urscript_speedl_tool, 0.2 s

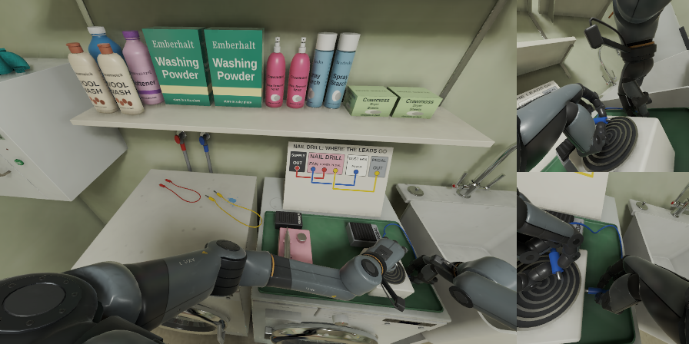R 498 673 243, -36 92 -13, 49 30 82, 0, tips 19 41 122, 25 63 123, 6 44 75, -13 40 67. L 429 617 280, 50 84 20, -63 51 -58, 0, tips 15 -35 106, 25 -56 110, 6 -45 64, -14 -43 56. Base. Camera 704, 0 66 75, 100 0 0

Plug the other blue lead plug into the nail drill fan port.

speedl(in_tool([0.008, -0.008, 0.006, 0.00, 0.00, 0.00]), a=5) # right
rq_move(255) # right
set_thumb([0.000, 0.000, 0.000]) # right
set_index([0.000, 0.000, 0.000]) # right
set_middle([0.000, 0.000, 0.000]) # right
set_ring([0.000, 0.000, 0.000]) # right
speedl(in_tool([0.000, 0.000, 0.000, 0.00, 0.00, 0.00]), a=5) # left
rq_move(255) # left
set_thumb([0.000, 0.000, 0.000]) # left
set_index([0.000, 0.000, 0.000]) # left
set_middle([0.000, 0.000, 0.000]) # left
set_ring([0.000, 0.000, 0.000]) # left
set_base([0.000, 0.000, 0.00])
